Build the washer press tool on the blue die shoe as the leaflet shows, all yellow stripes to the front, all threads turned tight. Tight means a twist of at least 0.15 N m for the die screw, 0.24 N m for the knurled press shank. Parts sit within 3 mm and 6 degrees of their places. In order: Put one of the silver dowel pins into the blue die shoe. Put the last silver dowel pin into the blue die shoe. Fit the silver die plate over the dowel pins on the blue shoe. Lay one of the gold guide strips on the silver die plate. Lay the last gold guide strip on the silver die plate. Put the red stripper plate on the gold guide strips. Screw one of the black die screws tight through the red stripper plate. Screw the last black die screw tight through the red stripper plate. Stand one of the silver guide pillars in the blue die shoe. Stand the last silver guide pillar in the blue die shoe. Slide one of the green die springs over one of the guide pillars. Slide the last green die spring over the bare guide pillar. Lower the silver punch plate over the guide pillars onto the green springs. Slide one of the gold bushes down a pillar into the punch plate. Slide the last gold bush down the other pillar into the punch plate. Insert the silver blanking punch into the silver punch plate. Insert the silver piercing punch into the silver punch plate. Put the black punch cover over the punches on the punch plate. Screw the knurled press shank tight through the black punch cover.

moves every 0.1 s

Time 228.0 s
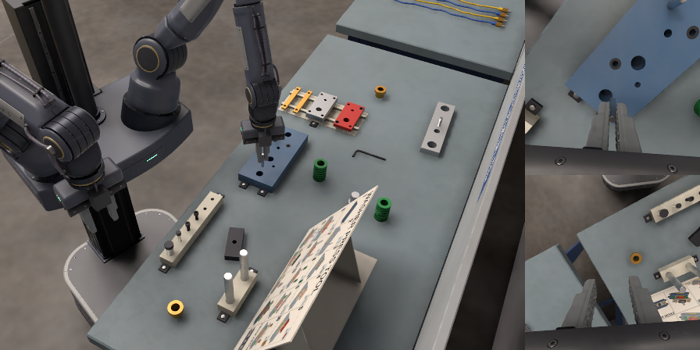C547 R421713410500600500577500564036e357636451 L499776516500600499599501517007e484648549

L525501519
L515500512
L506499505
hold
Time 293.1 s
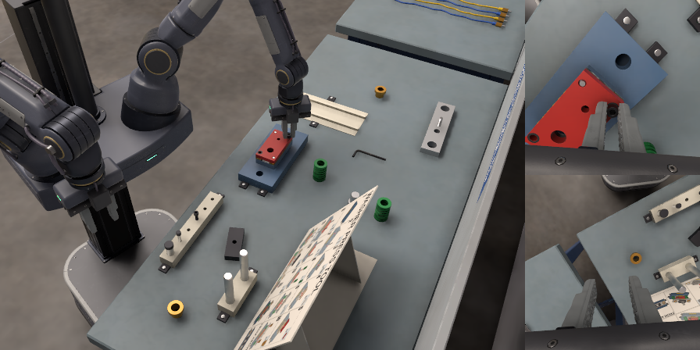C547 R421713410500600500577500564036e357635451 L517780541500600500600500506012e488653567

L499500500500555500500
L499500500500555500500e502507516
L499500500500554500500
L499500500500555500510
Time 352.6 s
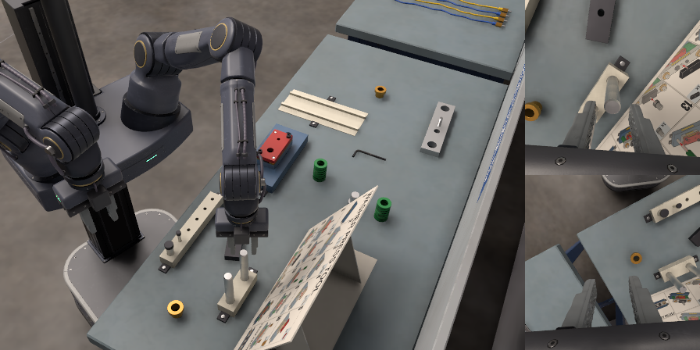C547 R421713410500600500577500564036e356635451 L486764427500600500600500500037e483671499

L500524501e506515495
L500518501
L500512501500500500464
L500505501
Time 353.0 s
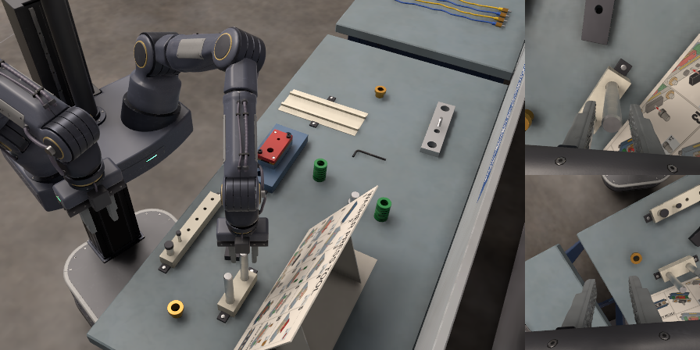C547 R421713410500600500577500564036e356635452 L486771427500600500600500500037e485676497

hold
hold
hold
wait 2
L499492501
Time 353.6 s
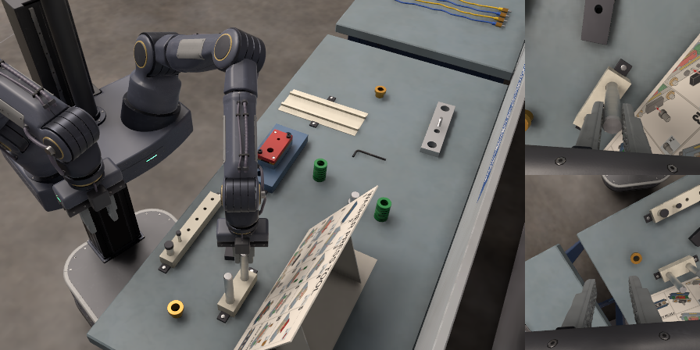C547 R421713410500600500577500564036e356635451 L486771427500600501600500499020e485676497

L499485501
L499476500
L500470502
L502472510
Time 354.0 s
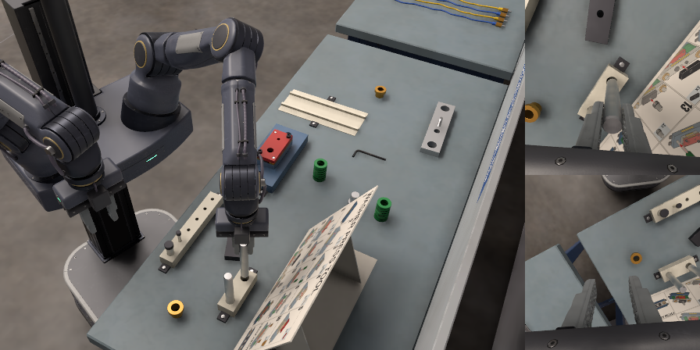C547 R421713410500600500577500564036e356635452 L486761428500600500600500499020e484672499

L504480520499499500500
L508487535500498500500
L511492547500498500500
L512494552500498500500
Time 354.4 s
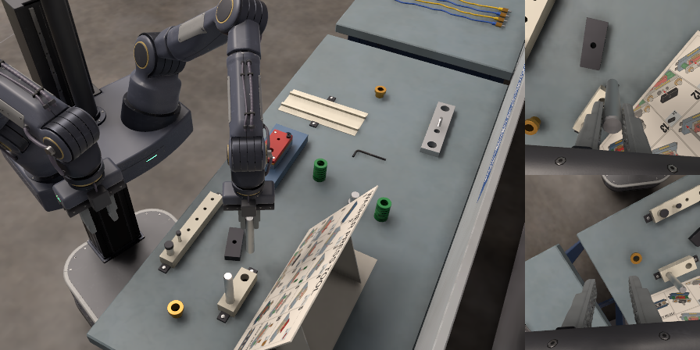C547 R421713410500600500577500564036e356635451 L491756444500600500600500502020e486663512

L512494554500498500500
L512494554501498500500
L512494554501498500500
L512494553500498500500e499485541
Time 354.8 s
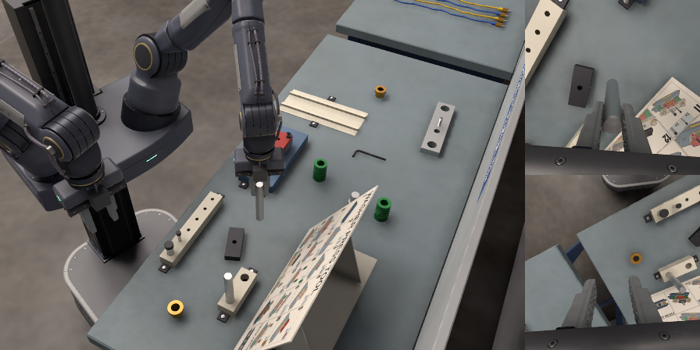C547 R421713410500600500577500564036e356635451 L496755465500600500600500505020e486653530

L512494553500498500500
L512494554500498500500
L511494553501498500500
L512494554501498500500
